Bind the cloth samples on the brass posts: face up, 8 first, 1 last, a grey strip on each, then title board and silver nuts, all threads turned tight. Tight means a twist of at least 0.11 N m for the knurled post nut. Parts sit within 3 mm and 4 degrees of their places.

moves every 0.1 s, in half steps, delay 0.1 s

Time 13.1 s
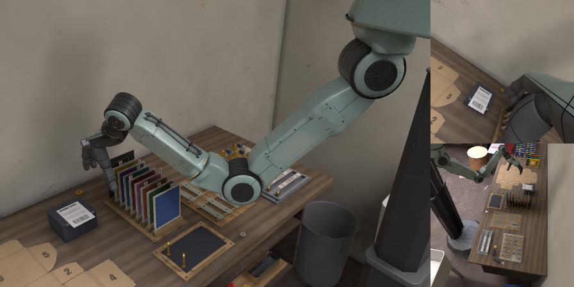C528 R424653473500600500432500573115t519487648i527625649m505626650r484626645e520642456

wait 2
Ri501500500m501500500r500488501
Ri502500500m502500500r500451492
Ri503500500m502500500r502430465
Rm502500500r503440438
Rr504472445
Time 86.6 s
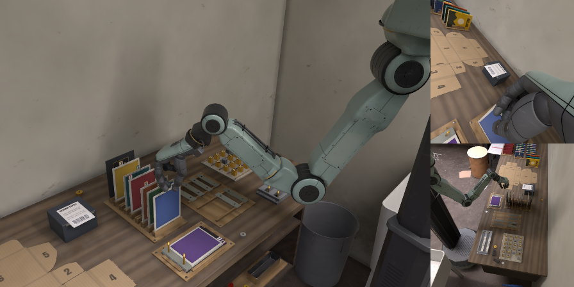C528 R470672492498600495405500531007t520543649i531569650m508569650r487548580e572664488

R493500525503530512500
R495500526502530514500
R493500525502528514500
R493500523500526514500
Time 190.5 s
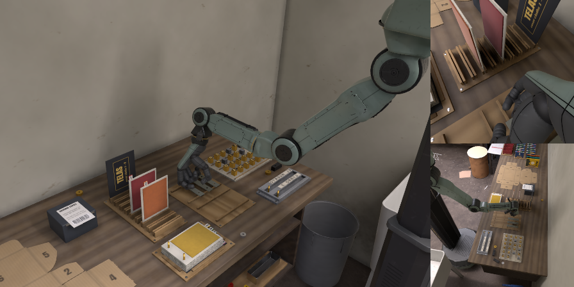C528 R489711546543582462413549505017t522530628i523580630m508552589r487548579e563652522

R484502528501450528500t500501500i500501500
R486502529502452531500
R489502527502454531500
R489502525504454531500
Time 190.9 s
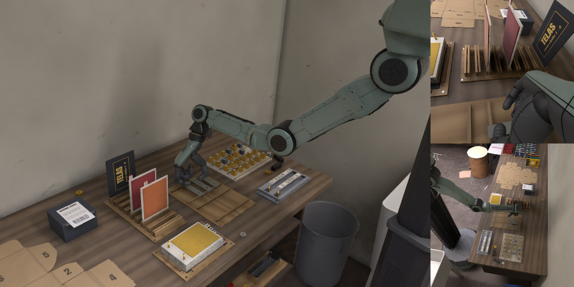C528 R485712553536591478409529471017t522531629i523581631m508552590r487548580e560647528

R491504521506454533500
R494504519508454535500
R496504516508458535500
R498506514508462533500
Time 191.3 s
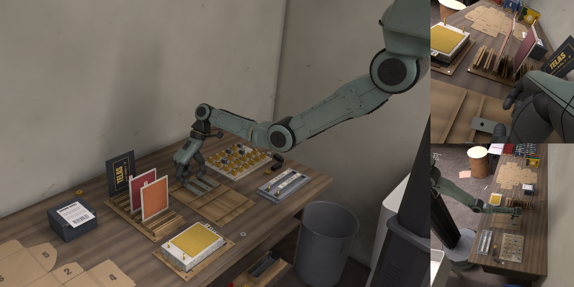C528 R483713558520598491418512445017t522531629i523581631m508552590r487548580e561646531

R499514508507474523500
R500522504505486513500
R500526500503490508500
R502524500503492506500
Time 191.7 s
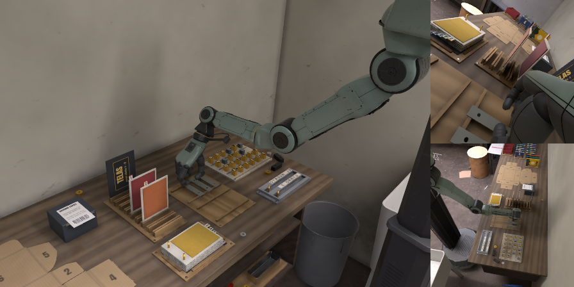C528 R482717560502600499430501428017t522531629i523581631m508552590r487548580e563647532

R502514500502496504500
hold
R500500500
hold
hold
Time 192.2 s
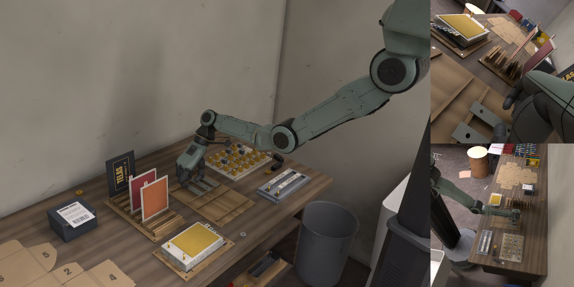C528 R482719560500600500432500426017t522531629i523581631m508552590r487548580e563647532

R500504500
R500512500
R500520500
R500524500
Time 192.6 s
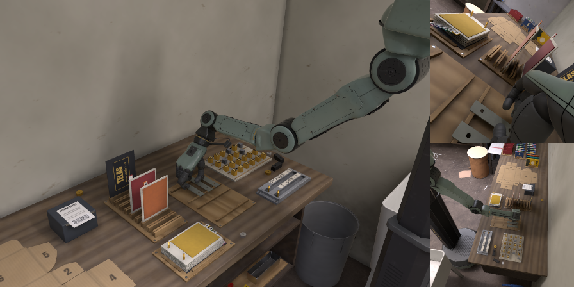C528 R482721560500600500432500426017t522531629i523581631m508552590r487548580e563647532

R500520500
R500514500
hold
R500502500
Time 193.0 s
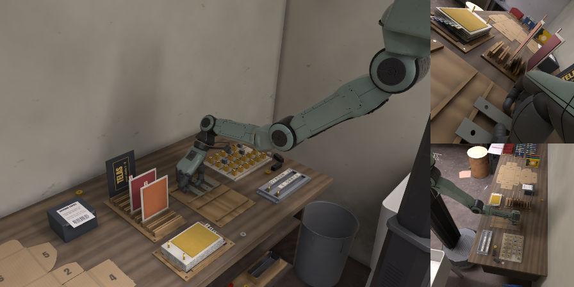C528 R482725560500600500432500426017t522531629i523581631m508552590r487548580e562646533

hold
hold
hold
Rt500503500i500496500
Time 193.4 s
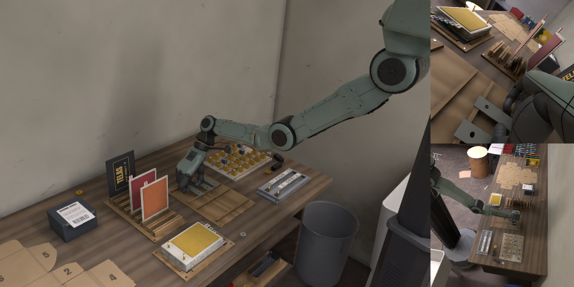C528 R482725560500600500432500426017t522531628i523581631m508552590r487548580e562645533

Rt500505500i501495500
Ri501495500
Ri501495500
Ri500495500
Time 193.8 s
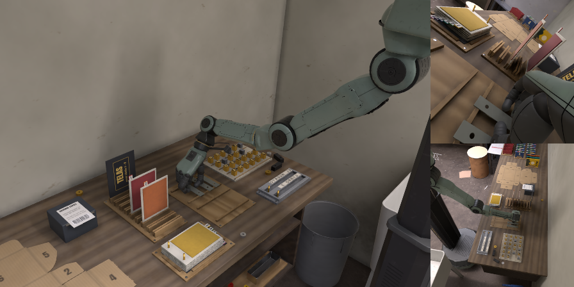C528 R482725560500600500432500426010t522535628i524577631m508552590r487548580e562645533

Rt500502500i500495500
Rt500498500i500499500
Rt500501499i500498498m500500499r500500499
Rt500502499i500497498m500500496r500500496
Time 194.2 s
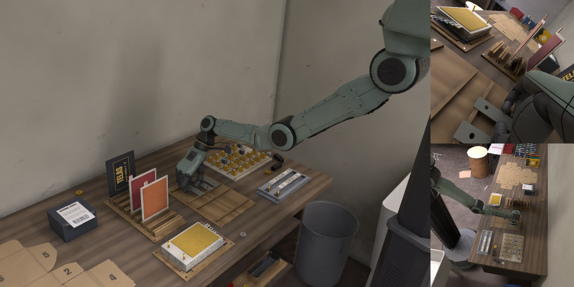C528 R482725560500600500432500426009t522535629i524573631m508552590r487548580e562645533

hold
R500496500t500504499m500500496r500500496
R500492500i501496499m500500496r500500497
R504486497m500500496r500501497
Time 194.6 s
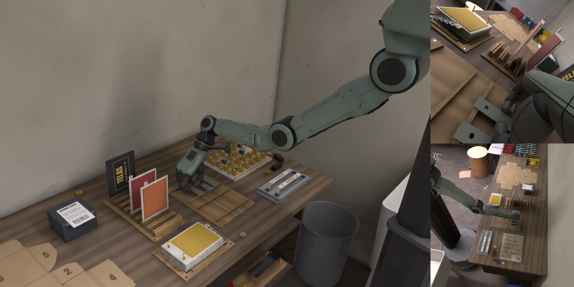C528 R482725560500600500432500426008t522536629i524573631m508552585r487548575e562646533

R509480489m500500497r500501497
R519482476m500501497r500501498
R533486460
R542488449
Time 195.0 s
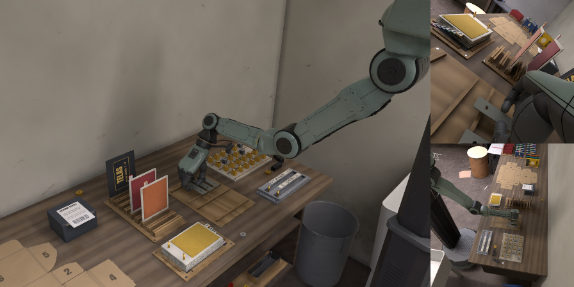C528 R484721558500600500432500426008t522536629i524573631m508553581r487549572e566650529

R550488440
R555488432
R561488427
R566488419
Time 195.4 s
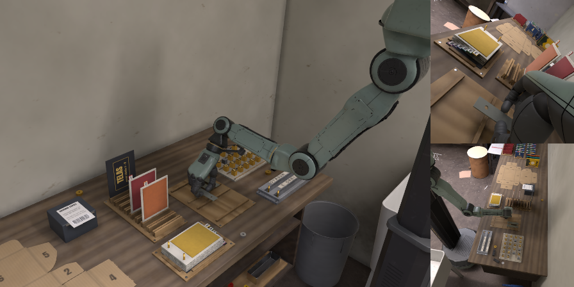C528 R494718545499600501432500427008t522536629i524573631m508553580r487549572e578662517

R569488416
R569488414
R559488414
R541488414
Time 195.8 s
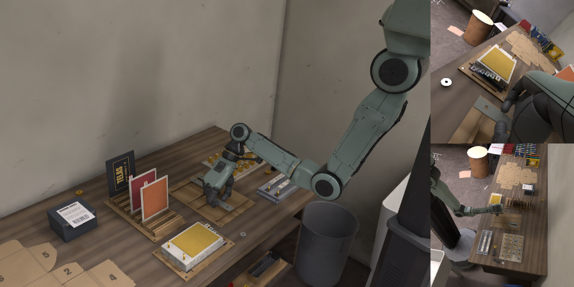C528 R510715524499600501432500427008t522536629i524573631m508553580r487549572e594671503

R508490414498498498500
R470494416
R442494416
R432494417
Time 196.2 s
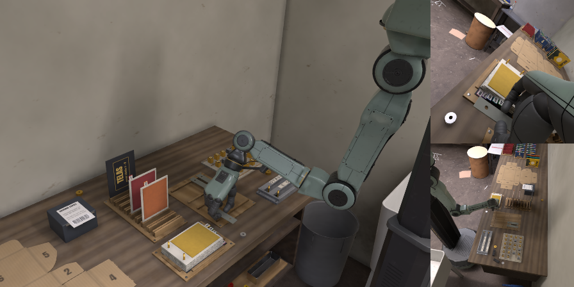C528 R510713508500600501433501426008t522536629i524573631m508553580r487549572e601673495

R430494417
R430492417
R430492417
R430492417
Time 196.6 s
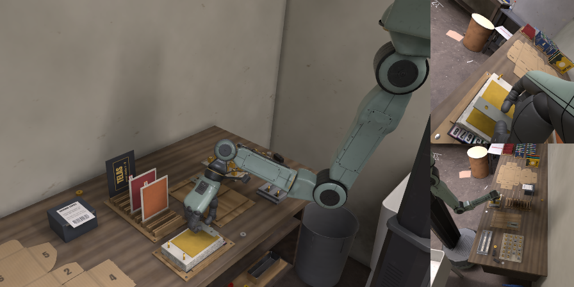C528 R495712490501600501433501426008t522536629i524573631m508553580r487549572e592672493

R438494430
R456496450
R475498471
R491498489
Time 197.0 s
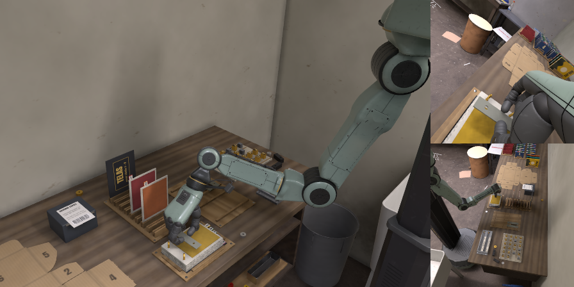C528 R481710474501600501433501426008t522536629i524573631m508553580r487549572e582669491

hold
hold
hold
R488502486506502497500
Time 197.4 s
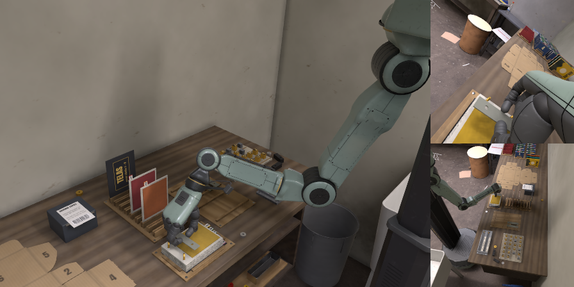C528 R481710474500600500433500426008t522536629i524573631m508553580r487549572e581668490

R477502475511504491500
R475502473
R482506480502500498500
R489508489
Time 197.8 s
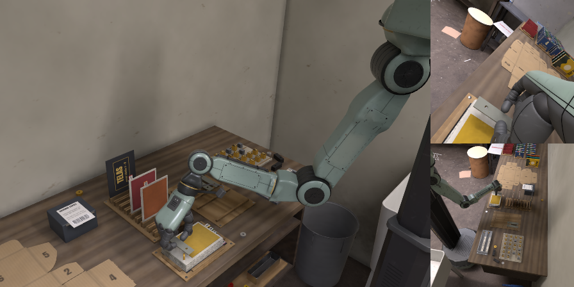C528 R476711469505600505432507427008t522536629i524573631m508553580r487549572e576666488

R495508493
R498508498
R498508498
R498508498
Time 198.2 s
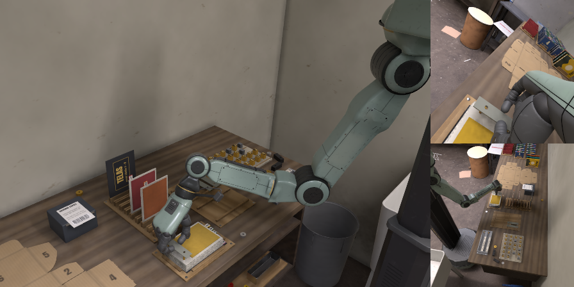C528 R475713468504600505432507427008t522536629i524573631m508553580r487549572e575666488

R498508500
R500506502
R500506502
R500508500
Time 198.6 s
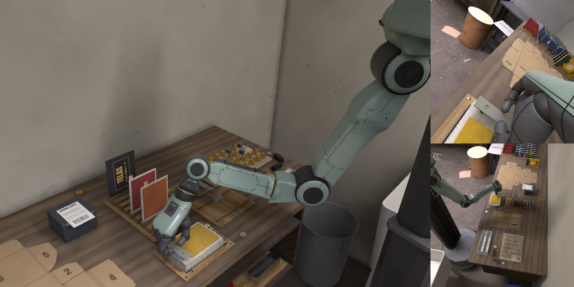C528 R475714468504600505432507427008t523536629i524573631m508553580r487549572e575666488

R498508500
R500506500
R502504500498500502500
R502506500495500505500
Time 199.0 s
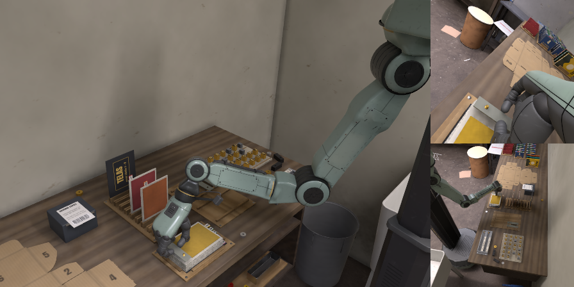C528 R475716468504600505432506427008t523536629i524573631m508553580r487549572e575666488

R502508502493500507500
R502506502491500507500
R500506502491500507500
R500504502493500505500
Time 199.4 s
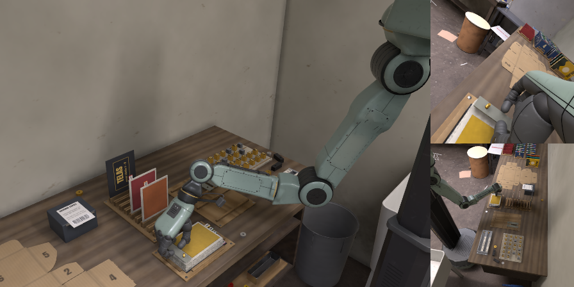C528 R475717468499600499432499427008t522536629i524573631m508553580r487549572e578667489

hold
R500500500
hold
Rt500502499i500497498
Rt500501500i500499500
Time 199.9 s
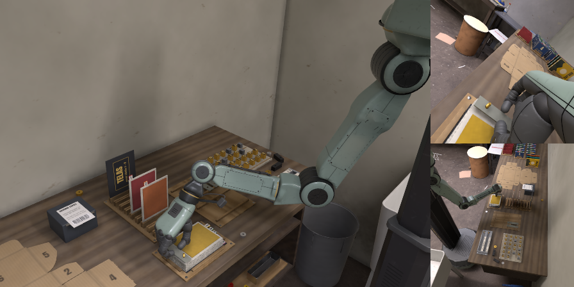C528 R475717468497600497432496427008t523536629i524573631m508553580r487549572e579668489

Rt500499500i500501500
hold
Rt500498500i500501500
Rt500497500i499505500m500500503r500500502
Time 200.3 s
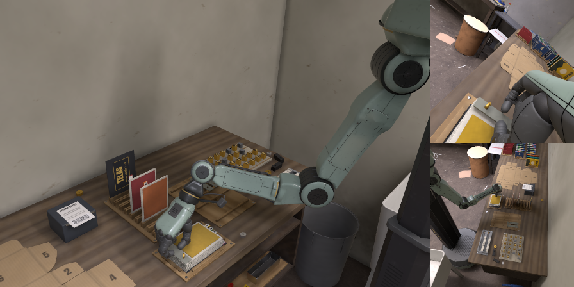C528 R475717468497600497432496427009t523536629i524574631m508553580r487549572e579668489

Rt500494500i499508499m500499506r500499505
Rt500496500m500500507r500499506
Rt500499500m500500506r500499505
hold
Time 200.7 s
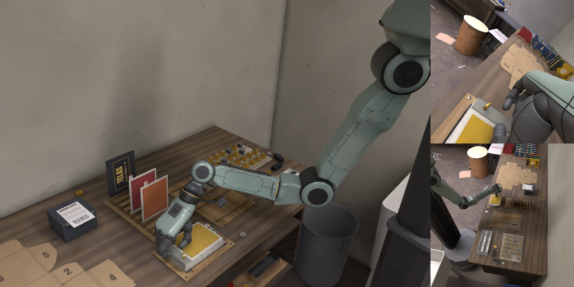C528 R475717468497600497432496427017t523530629i523581630m508552586r487548577e579668489

R500498500
R500486500r500500501
R500470500m500500501
R502456502500504500500
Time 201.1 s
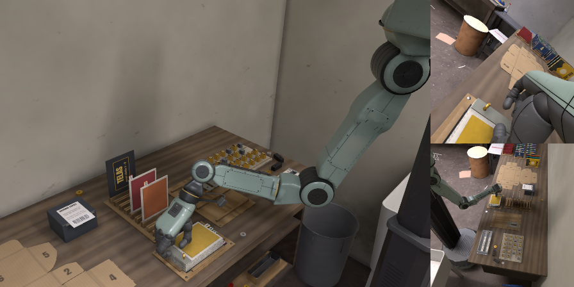C528 R475716468497600497432496427017t522531629i523582630m508553589r487548579e579668489

R505448505500510500500
R509450507500518500500
R511458509500526500500
R509470509500524498500
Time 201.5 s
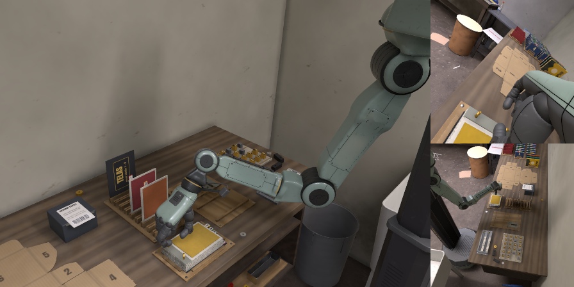C528 R476707468497600497428496431017t523531629i523582630m508553590r487548580e581668489

R507480507500516498500
R502488504500508500500
R500496502
hold
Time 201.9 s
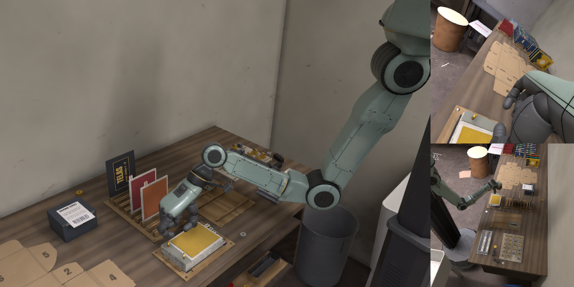C528 R478701470497600498418496443017t523531629i523582630m508553590r487548580e583669488

hold
Ri500500501
Rt500497505i499504507m500500505
Rt500486515i500518517m499505525
Rt501472520i501533518m498531550
Rt501466514i507534510m500560552
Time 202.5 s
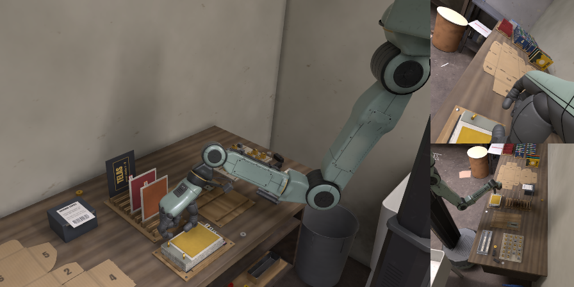C528 R478701470497600498418496443020t522529632i522585635m508552593r487548580e583669488

Rt499470504i507523501m501564532
Rt496483499i506510499m502539509
Rt496492498m501520500
hold
